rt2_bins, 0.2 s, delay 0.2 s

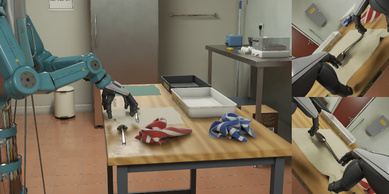R 476 -94 36, 6 1 -100, 99 14 6, 69, tips 15 4 124, 21 89 126, 4 88 125. L 466 90 23, 6 -1 -100, -99 15 -6, 74, tips 15 -2 124, 21 -91 125, 4 -92 125. Base. Camera 369 -1654 437, 13 97 -21, 99 -13 -1

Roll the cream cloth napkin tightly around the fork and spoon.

0 125 128 127 127 125 128 64 128 128 128 128 128 128 128 128 128 126 129 128 127 125 128 56 128 128 128 128 128 128 128 128 128 128 128 128
